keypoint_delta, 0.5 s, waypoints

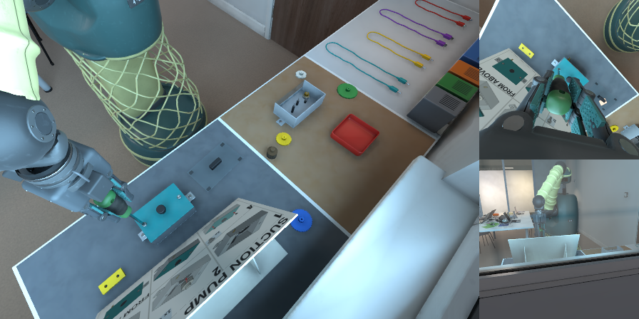R -238 420 132, -1 100 -1, 36 2 93, 31. Camera 645, -1 89 46, 100 1 0

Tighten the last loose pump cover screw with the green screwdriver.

R496494497545501514462500488
